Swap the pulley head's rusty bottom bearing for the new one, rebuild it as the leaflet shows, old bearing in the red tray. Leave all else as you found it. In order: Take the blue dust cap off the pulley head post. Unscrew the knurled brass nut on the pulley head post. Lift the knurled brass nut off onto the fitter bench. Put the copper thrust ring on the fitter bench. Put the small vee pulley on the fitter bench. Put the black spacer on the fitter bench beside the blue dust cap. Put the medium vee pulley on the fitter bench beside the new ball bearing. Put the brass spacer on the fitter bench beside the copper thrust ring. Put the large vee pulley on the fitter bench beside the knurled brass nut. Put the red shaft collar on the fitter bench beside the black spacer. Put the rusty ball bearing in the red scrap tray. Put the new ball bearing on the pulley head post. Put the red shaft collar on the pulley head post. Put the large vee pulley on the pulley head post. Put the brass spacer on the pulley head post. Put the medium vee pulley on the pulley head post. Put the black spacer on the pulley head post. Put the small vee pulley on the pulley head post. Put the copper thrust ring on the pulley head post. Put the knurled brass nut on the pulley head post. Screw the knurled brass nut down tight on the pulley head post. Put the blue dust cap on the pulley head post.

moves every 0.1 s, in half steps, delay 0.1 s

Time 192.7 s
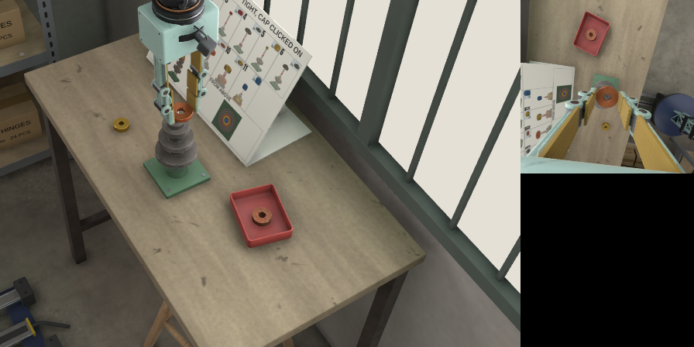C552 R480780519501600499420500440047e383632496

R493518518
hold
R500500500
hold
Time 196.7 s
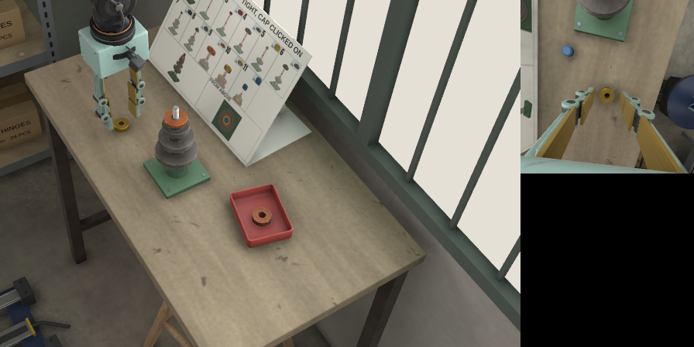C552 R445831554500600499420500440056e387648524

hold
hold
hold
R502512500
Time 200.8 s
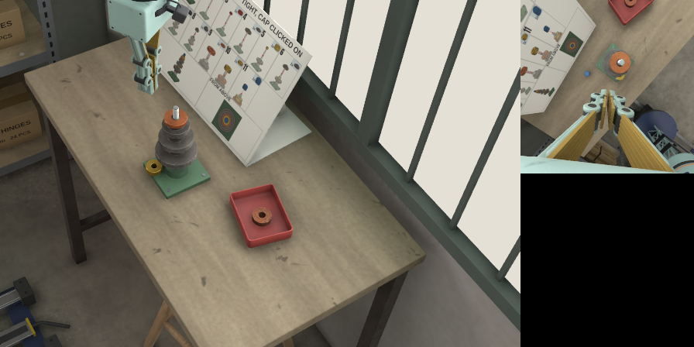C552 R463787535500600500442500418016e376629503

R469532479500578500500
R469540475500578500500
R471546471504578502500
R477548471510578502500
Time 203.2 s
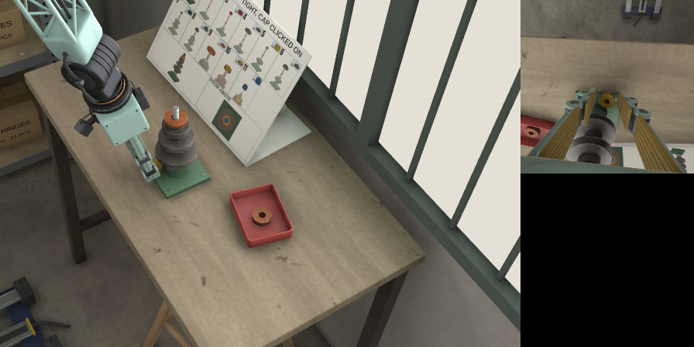C552 R462831518523597512453500588047e393643496

R510516506
R506510502500500500460
R504504502500500500460
R502500500500500500460
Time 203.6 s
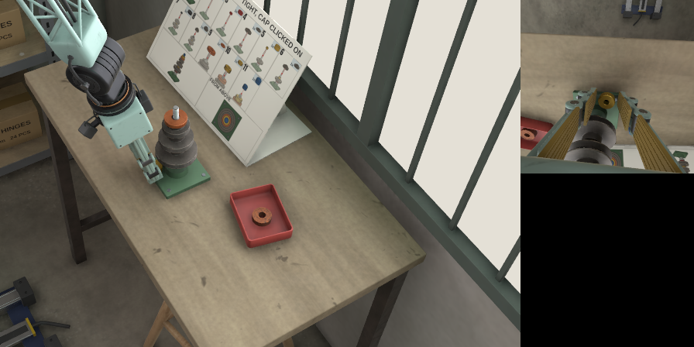C552 R464834519523597512453500588047e395645497

R500500500500500500460
R500500500500500500490
R500500500500500500490
R500498500500500500490
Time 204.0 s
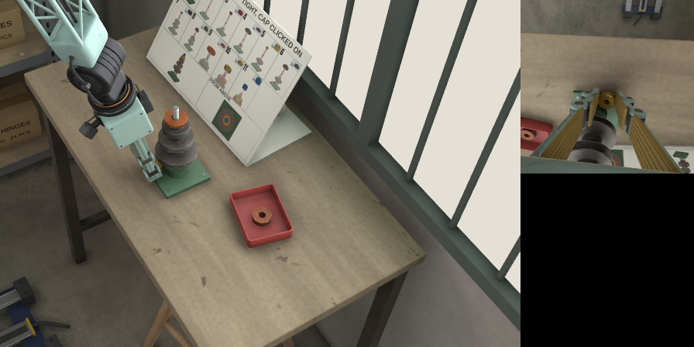C552 R464834520522597512453500588035e395645497

R498492500
R494486502
R481484513
R471484531
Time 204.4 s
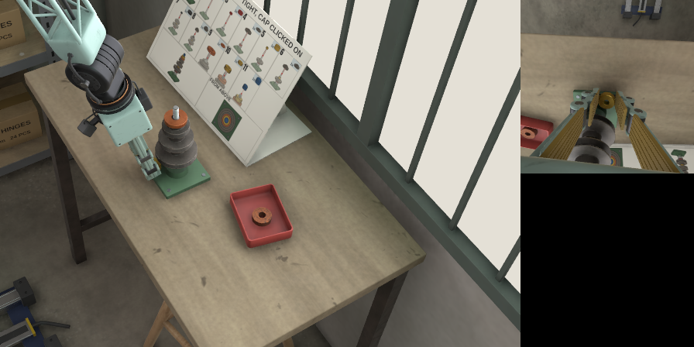C552 R462831521523597512453500588035e393643498

R465494561
R468506583
R477520581
R483526565
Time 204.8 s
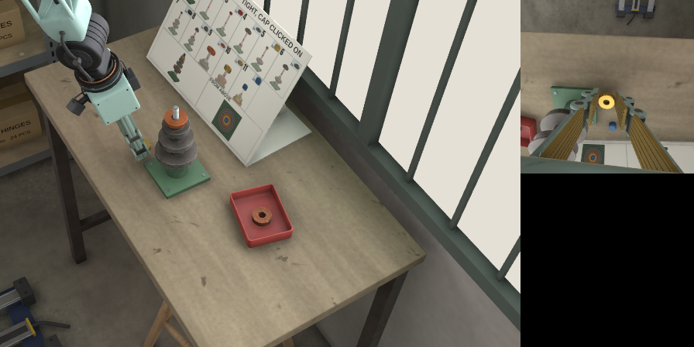C552 R455833536523597511453501589035e390643510

R496520542
R501512518502500500521
R504504504
hold
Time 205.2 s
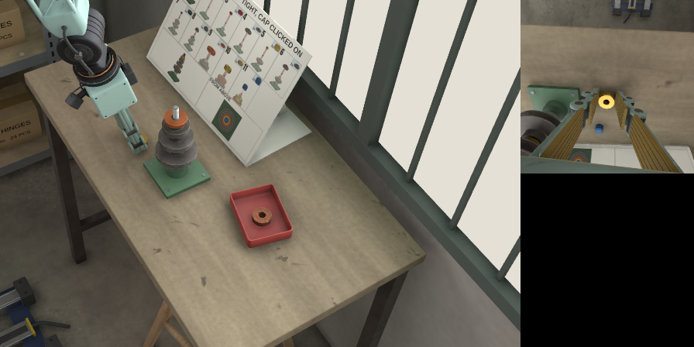C552 R454837541523597512453500588047e391646514

hold
hold
R502496504500500504500
R504494504498500508500
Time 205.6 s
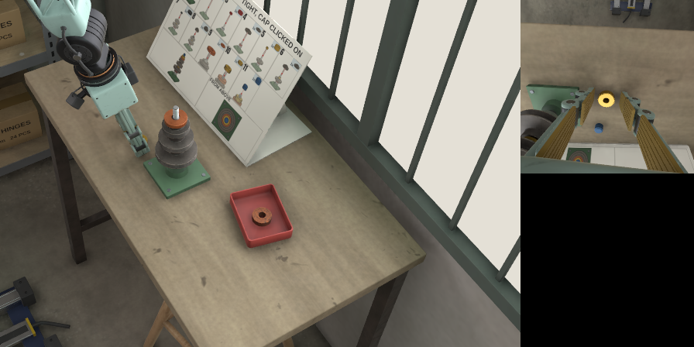C552 R454836542522597512453500588057e391646514

R504492500496500508500
R504492500494500508500
R506488502491500514500
R512486507489500522500
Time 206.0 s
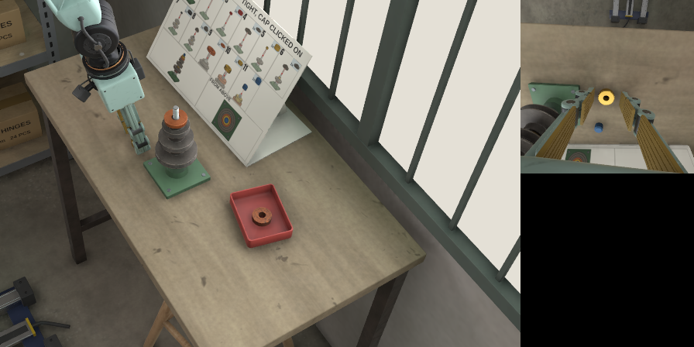C552 R455834542514599507453500588057e391647514

R512488505489500524500
R510492504489500520500
R506496502493500512500
hold
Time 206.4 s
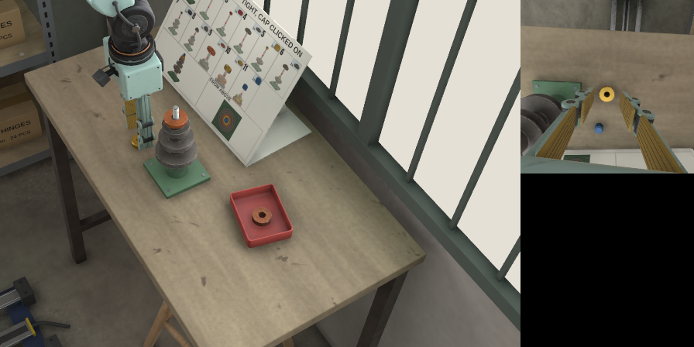C552 R457832543500600500453500588057e394651517

R500500500
hold
hold
R498508498
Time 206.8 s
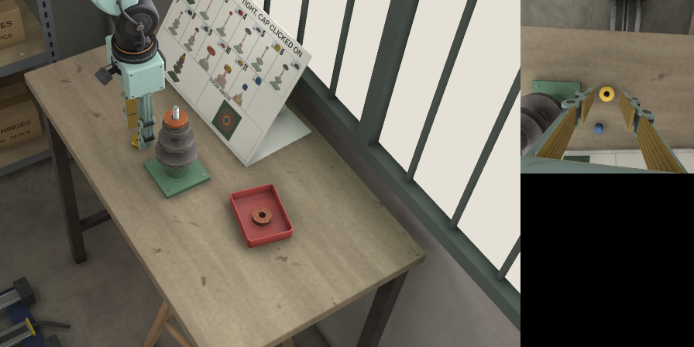C552 R457832543500600500453500588057e394651517

R496518496
R498524496
R500520498500500500460
R500512500500500500460
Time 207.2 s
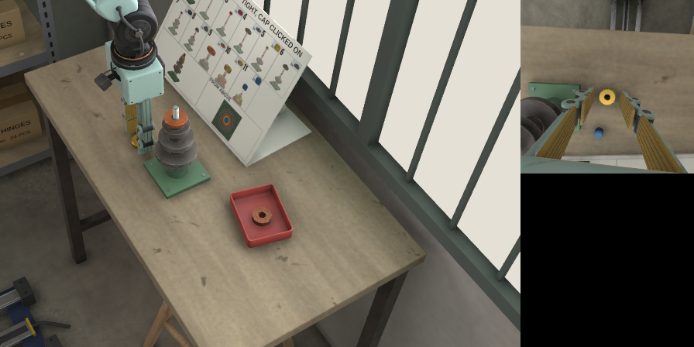C552 R457836542500600500453500588055e396654517

R500506500500500500460
R498502500500500500460
R498500500500500500490
R500500500500500500490
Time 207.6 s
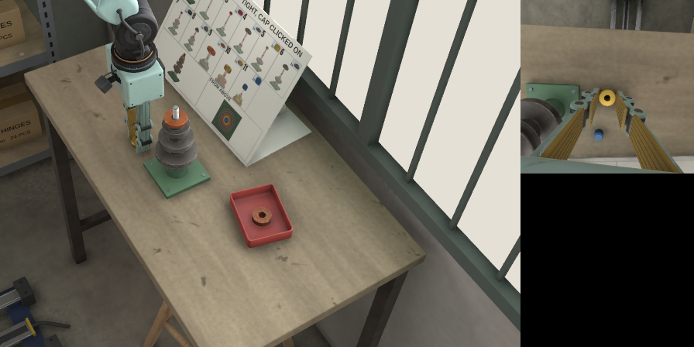C552 R457837542500600500453500588035e396654517

R500500500500500500490
R500492500
R500482500500498500500
R500462500500472500500
R502442500500440500500
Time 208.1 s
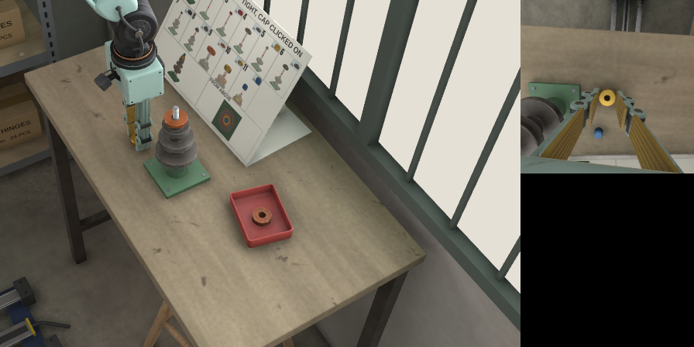C552 R457834542500600500450500587035e395653517

R502426498500424500500
R504424496500420500500
R506422494500422502500
R508422492498422502500
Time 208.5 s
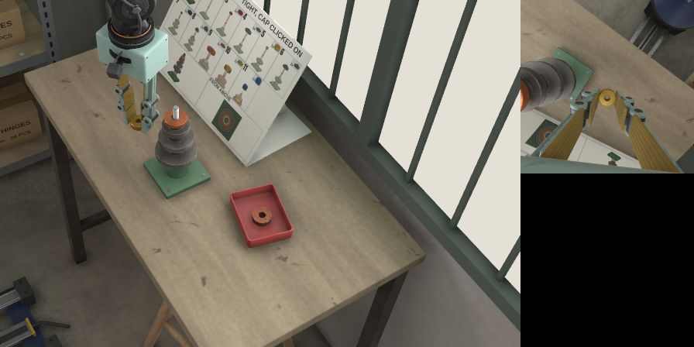C552 R458816541500600501408500538035e386641512

R510424490498422500500
R513426489500424500500
R517428485500424502500
R523430481500426502500
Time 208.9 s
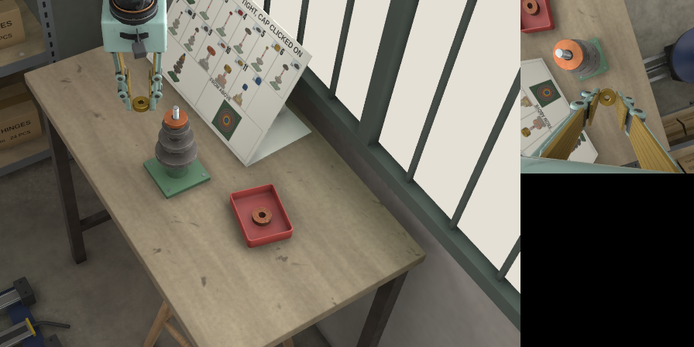C552 R460799539500600500402500479035e380633508

R527436477500426500500
R531440473500428500500
R535448469498428500500
R542456462498428500500
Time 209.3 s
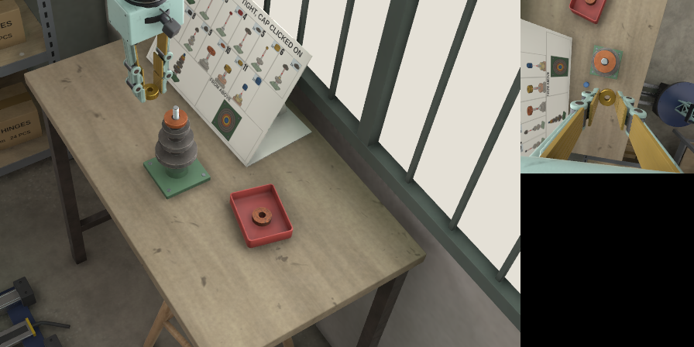C552 R467786533500600500429500430035e378630502

R544466460500430498500
R546480460500428498500
R542492462500428498500
R531506473500432498500
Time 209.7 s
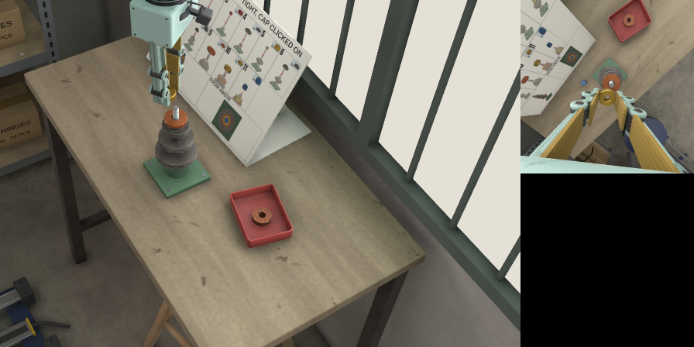C552 R477780524499600501477501403035e382632497

R515512485498438498500
R506508496498462498500
R500500500
hold
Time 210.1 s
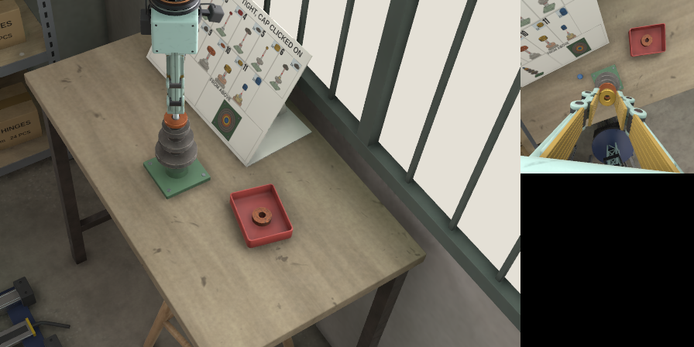C552 R479782522500600500506500400035e383633497

R500498500500500500500
R500500500
R500506500
R498512500
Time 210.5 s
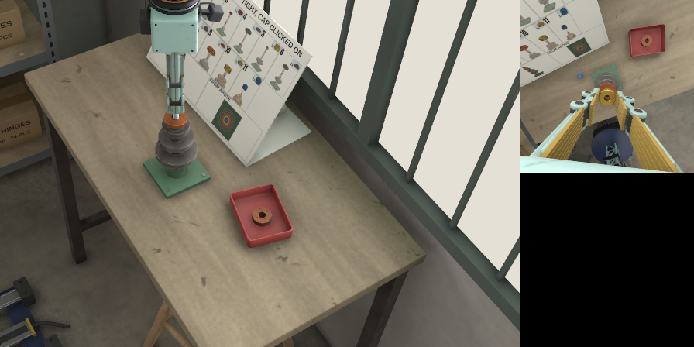C552 R479783522500600500507500400035e384633497

R500516500
R500516500
R500520500
R500524500
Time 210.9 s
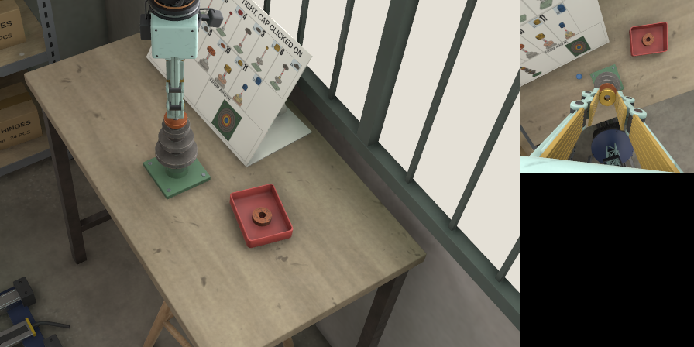C552 R479786522500600500506500400035e385635497

R500520500
R500514500
hold
hold
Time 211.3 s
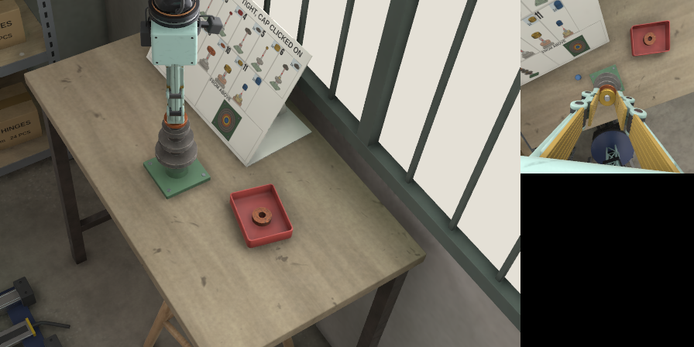C552 R479789522500600500506500400035e386636497

R498504500500534500500
R498504500500568500500
R498504500500580500500
R498504500500580500500
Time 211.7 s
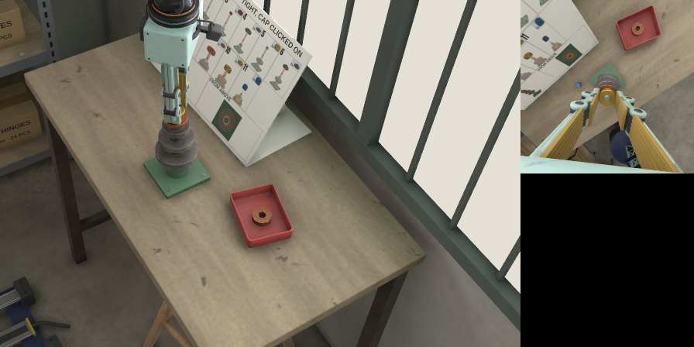C552 R479789522500600500474500404035e386636497

R498504500500580500500
R500504500500582500500
R500504500500582500500
R500504500500582500500
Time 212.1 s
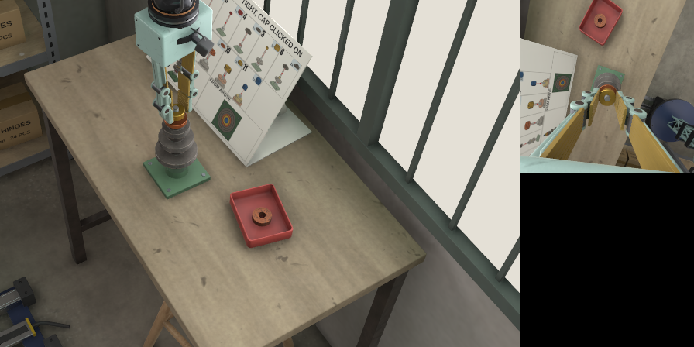C552 R479789522500600500418500443035e386636498

R498504500500580500500
R498504500502580500500
R498504500502582500500
R500504500500582500500
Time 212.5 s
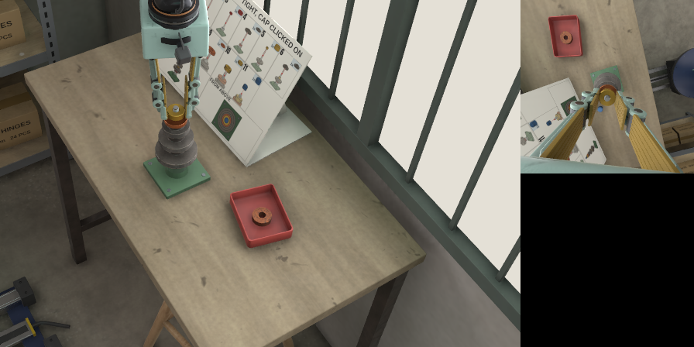C552 R479789522500600500400500502035e386636497

R500504500500580500500
R498504500500580500500
R498504500500582500500
R498502500500582500500
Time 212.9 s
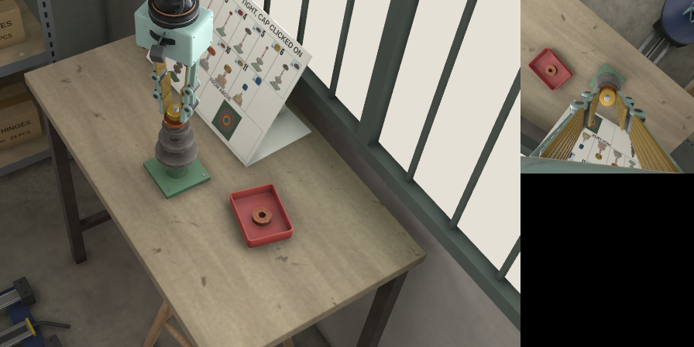C552 R479789522500600500419500559035e386636498

R498502500500582500500
R498502500500580500500
R500502500500580500500
R500502500500580500500
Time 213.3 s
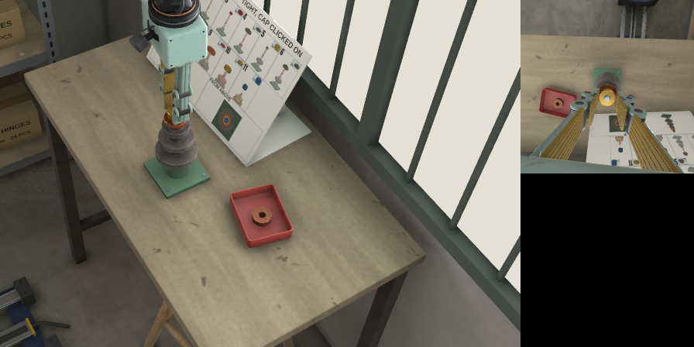C552 R479789522500600500469500595035e386636498

R498502500500580500500
R498502500500580500500
R498502500500580500500
R500502500502580500500
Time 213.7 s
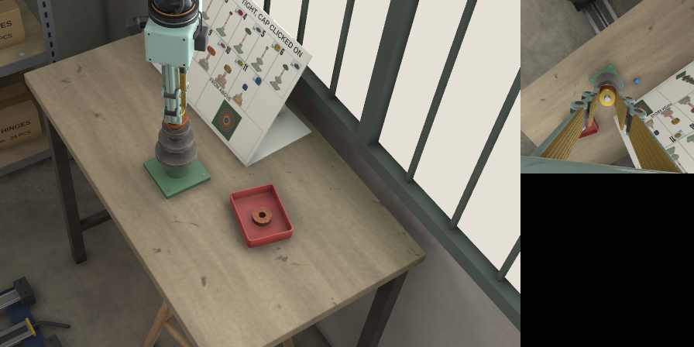C552 R479790522500600500530500595035e386636498

R500502500502580500500
R500502500500580500500
R500502500500580500500
R500502500502580500500
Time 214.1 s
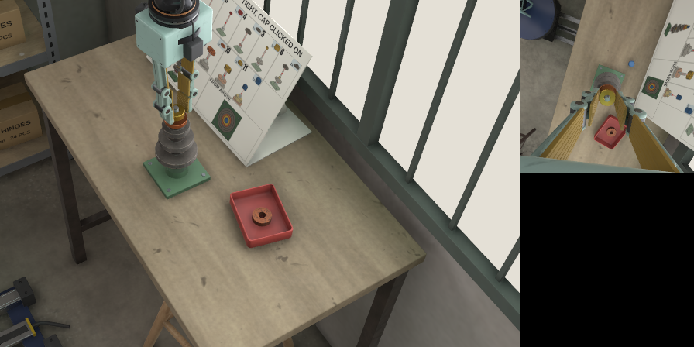C552 R479790522500600499580500560035e386636498

R500502500502580500500
R500502500500580500500
R500502500500580500500
R500502500500580500500
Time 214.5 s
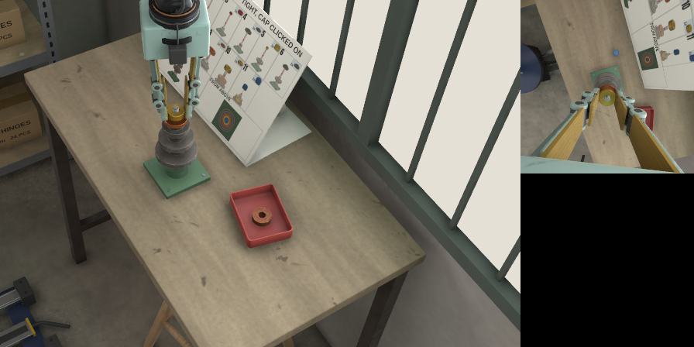C552 R479790522500600500600500502035e386636498

R500502500500580500500
R500502500500578500500
R500502500500580500500
R500502500500580500500
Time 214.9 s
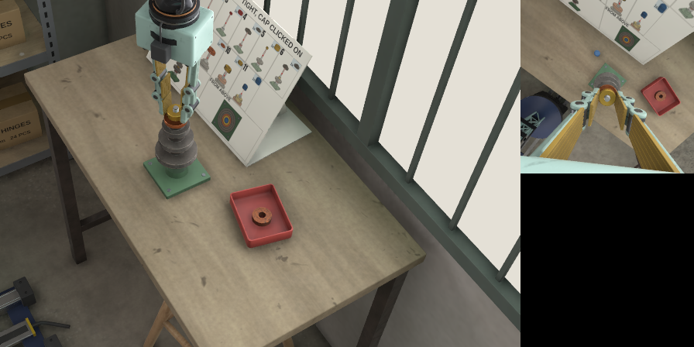C552 R479790522500600500582500443035e386636498

R500502500500580500500
R500502500500570500500
R500502500500538500500
hold
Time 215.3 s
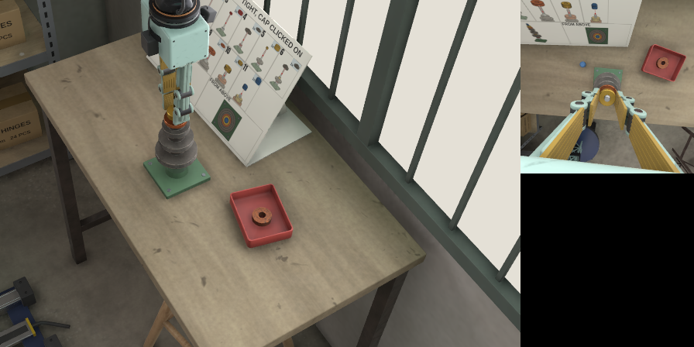C552 R479790522500600500547500412035e387636497

hold
R500500500500500500500
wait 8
R500500500500500500510
R500500500500500500509
hold
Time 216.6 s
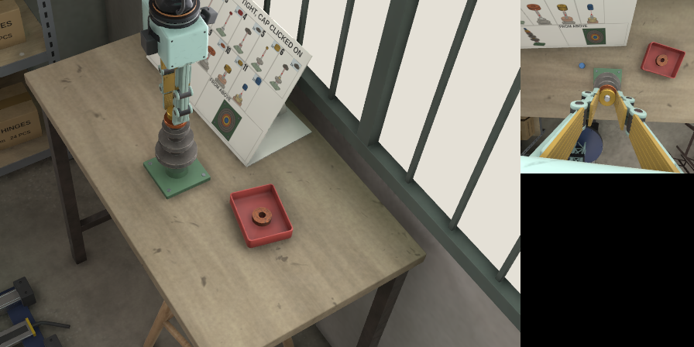C552 R479790522500600500546500411042e386636497

hold
R500500500500488500500
R500500500500458500500
R500502500500436500500
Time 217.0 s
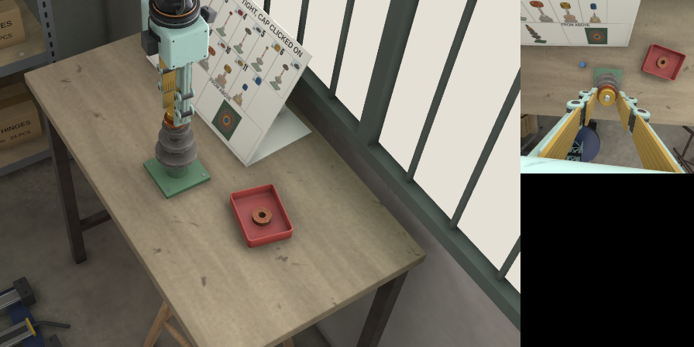C552 R479790522500600500559500419044e386636497

R500502500500428500500
R500500500500424500500
R500500500500422500500
R500500500500420500500
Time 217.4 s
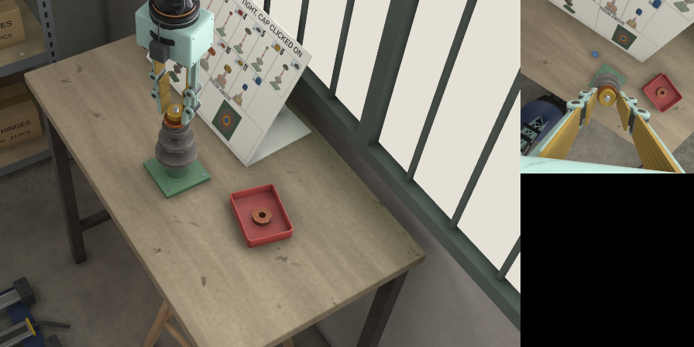C552 R479790522500600500594500465044e386636498

R500500500500420500500
R500500500500420500500
R500500500500420500500
R500500500500420500500
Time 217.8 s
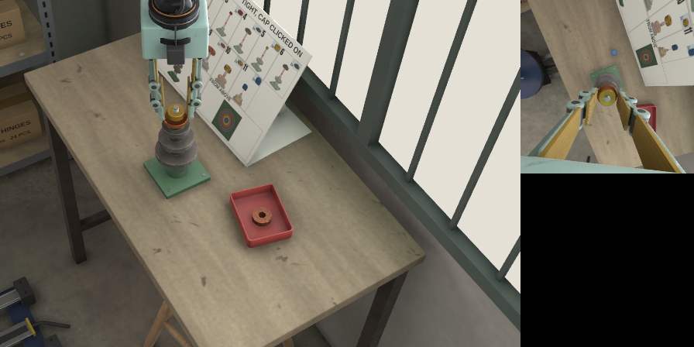C552 R479790522500600500596500526044e386636498

R500500500500420500500
R500500500500422500500
R500500500500420500500
R500498500500420500500
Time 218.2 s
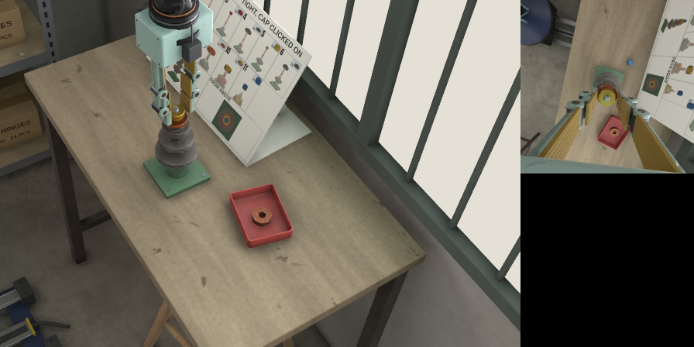C552 R479790522500600500563500578044e386636498

R500500500500422500500
R500500500500422500500
R500500500500420502500
R500500500500420500500
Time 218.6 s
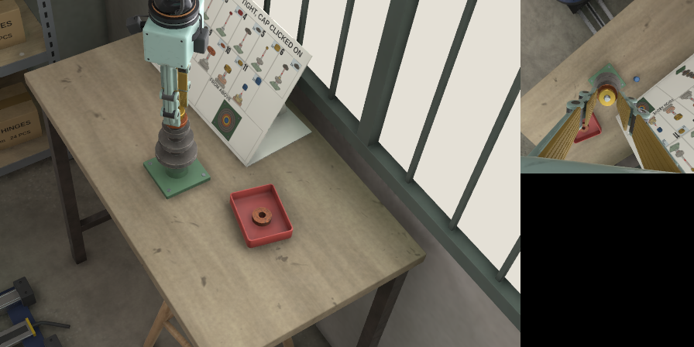C552 R479790522500600500507500600044e386636497

R500502500500420500500
R498498500500420500500
R500500500500422500500
R500500500500422500500
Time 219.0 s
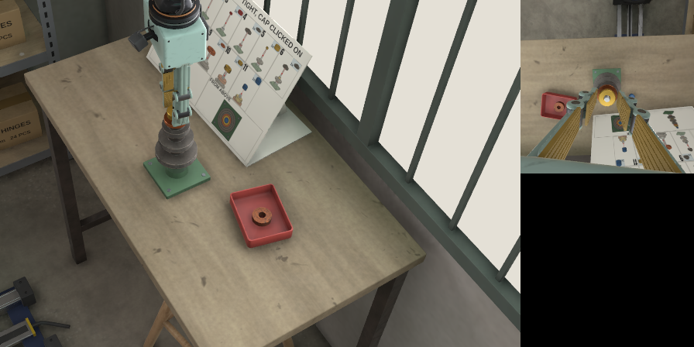C552 R479790522500600500447500585044e386636497

R500500500500420500500
R500500500500420500500
R500500500500420500500
R500500500500420500500
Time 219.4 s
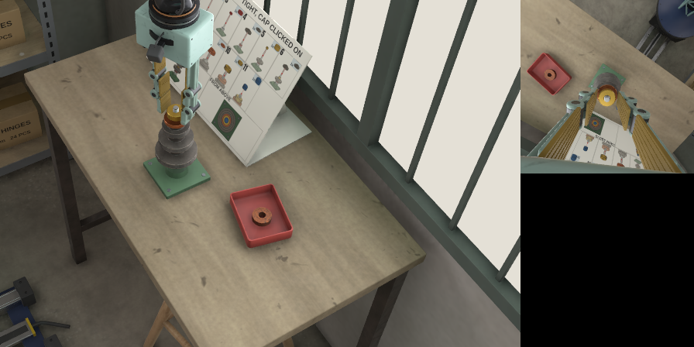C552 R479790522500600500408500538044e386636497

R500500500500422500500
R500500500500420500500
R500500500500420500500
R500500500500422500500
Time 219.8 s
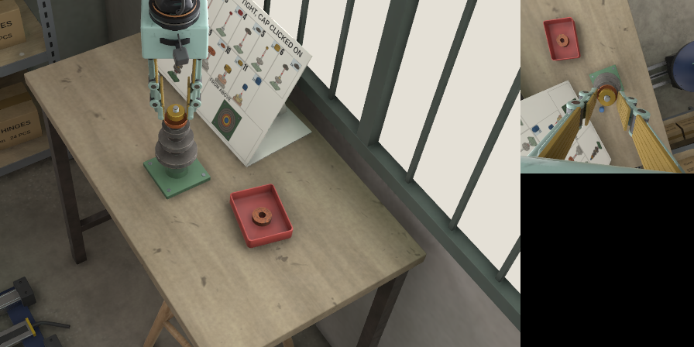C552 R479790522500600500403500477044e387636498

R500500500500422500500
R500500500500420500500
R500500500500420500500
R500500500500420500500
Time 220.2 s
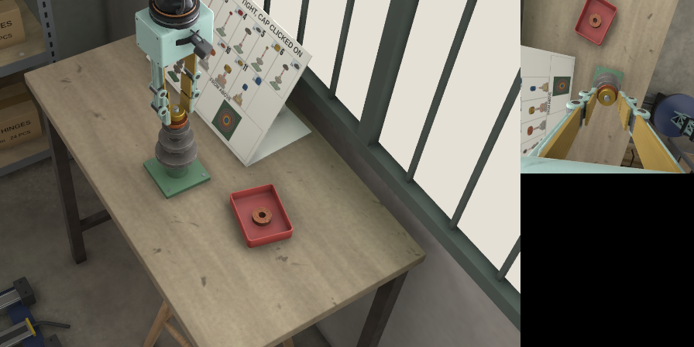C552 R479790522500600500434500425044e386636498

R500500500500420500500
R500500500502422500500
R500498500502422500500
R500500500500432500500
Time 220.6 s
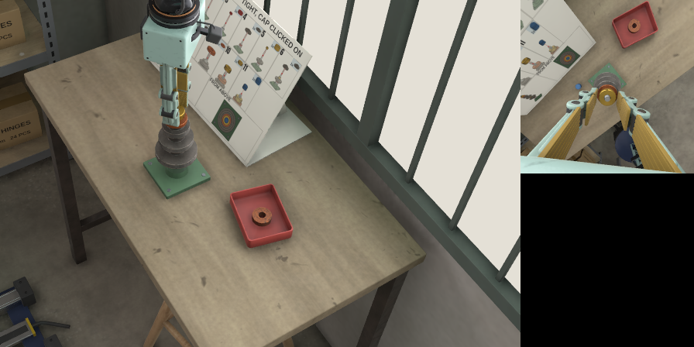C552 R479790522500600500489500401044e386636497

R500500500500462500500
R502500500500488500500
hold
R500500500500502500460
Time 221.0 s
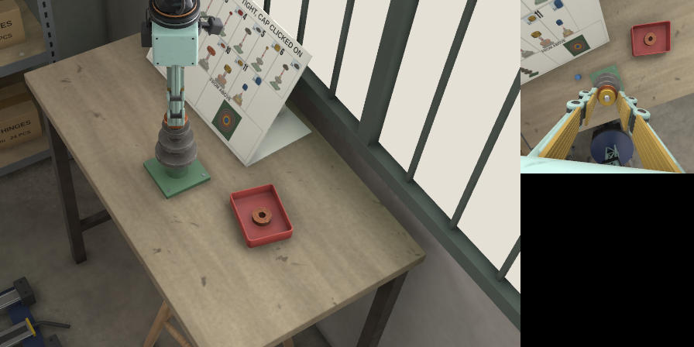C552 R479790522500600500507500400044e386636497

R500500500500502500460
R500500500500500500460
hold
R500500500500500500490
